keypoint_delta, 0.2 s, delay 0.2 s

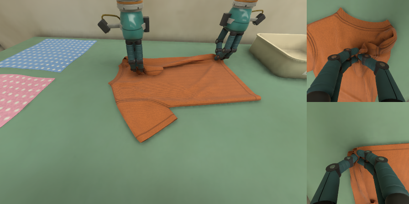R 260 205 422, 0 100 1, 8 1 -100, 0, tips 0 -9 146, 12 5 147, -12 5 147. L -52 198 333, 0 100 0, -6 0 100, 0, tips 0 7 146, 12 -6 147, -12 -5 148. Base. Head 0 49. Camera 235, 0 75 66, 100 0 0

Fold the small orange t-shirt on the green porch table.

R500500498t500495497i500509498m500509498 L500499497t500506497i500491499m500492497 B500500500
